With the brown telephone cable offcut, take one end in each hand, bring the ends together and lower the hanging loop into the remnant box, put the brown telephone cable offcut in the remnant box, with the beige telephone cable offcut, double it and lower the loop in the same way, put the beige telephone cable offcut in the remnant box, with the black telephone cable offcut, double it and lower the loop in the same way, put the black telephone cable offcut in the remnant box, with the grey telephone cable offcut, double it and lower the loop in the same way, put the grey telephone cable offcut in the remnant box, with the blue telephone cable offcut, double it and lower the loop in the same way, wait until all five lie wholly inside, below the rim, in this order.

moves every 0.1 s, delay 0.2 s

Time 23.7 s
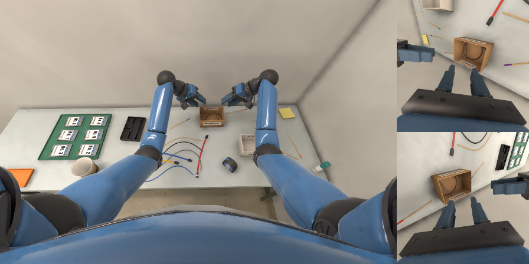C559 R536656387438578513421440488038e562631303 L505656387562577515421561509038e456633302

R498500497499502500500 L497500498499499501500
R496501494497504499500 L492501495497497501500
R492504489493508498500 L482503489494493502500
R487506483490512497500 L471506484491488503500
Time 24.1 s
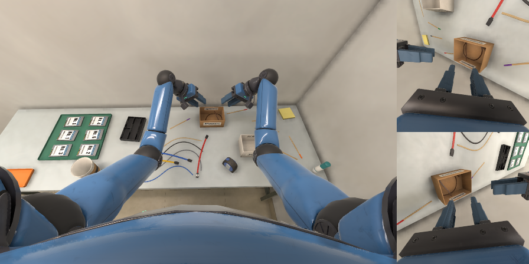C559 R535656386439578513421440490038e561632302 L504656386561578514421560507038e456633301

R483508477487516495500 L462508479488485504500
R480508473486519495500 L457509475486483505500
R479509472486521495500 L454510474487481506500
R479510472486522494500 L454510474488480506497
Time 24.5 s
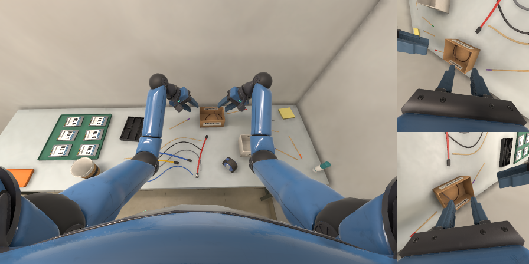C559 R529659378446583511418445517038e556637294 L491659378554583513419556483038e451638295

R479510472487523494500 L454510473490479506500
R479510472488523494500 L454510474492479506495
R479510472489523495500 L454510474495478506500
R480509472490523495500 L453510474496477506500
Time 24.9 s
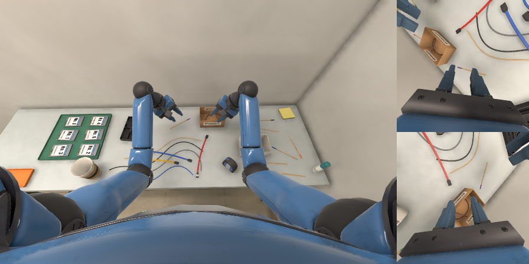C559 R518664364459591511428461558038e550643285 L468664365541590515427542446033e446644284

R480509472490524495500 L453510473496477506500
R479509472491525495500 L454509474497477506496
R479510472492524495500 L454510475497477507500
R479510472493524495500 L454510474496477507497
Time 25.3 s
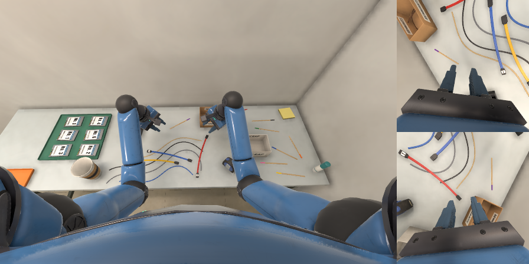C559 R510668354469595510449475582038e546646276 L450668355528593521444534424029e443649271

R480510472494525495500 L454510474495477506500
R480509472494525496497 L453510475495477506500
R479510472495525496497 L453510475495477506500
R479510472496525496500 L454510474495477506500
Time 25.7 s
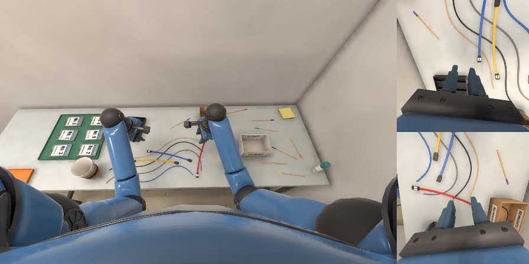C559 R501672341480598510482486597038e543648268 L429672344512597523471525408026e443651261

R481509474496524497500 L457510476494478505500
R483508478497521497500 L461509479494481505497
R488507484498515498500 L471507485496486504500
R493505489499510499500 L482505490497491502500
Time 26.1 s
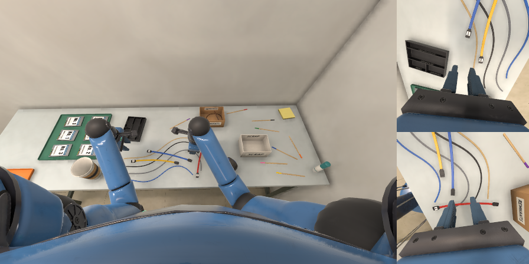C559 R492676329489599510518492598035e541649264 L410676333498599516503516401026e442651258

R497502494499505500500 L491502495498495501500
hold
R500499500500500500500 L500500500500500501500
hold
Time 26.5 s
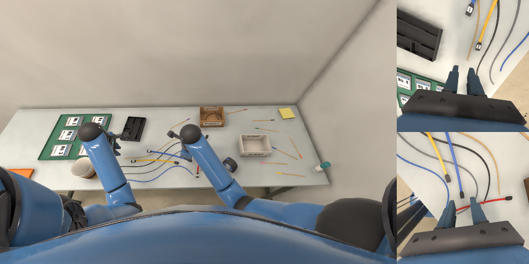C559 R489678325492599509531494595035e541649262 L403678329494599512514513402023e442651258

hold
hold
R500508500499500500500
R500517500498500499500
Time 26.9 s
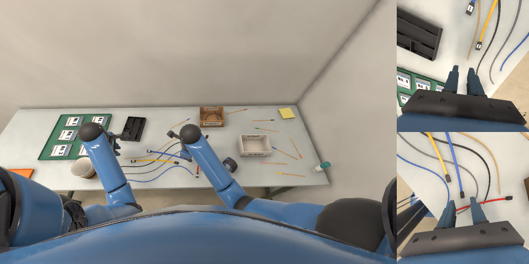C559 R489678325492599509531494595035e541649262 L403678329493599512514513402023e442651257

R500526500496500496500
R500532501494500495500
R500531501495500496500
R500526500497501497500
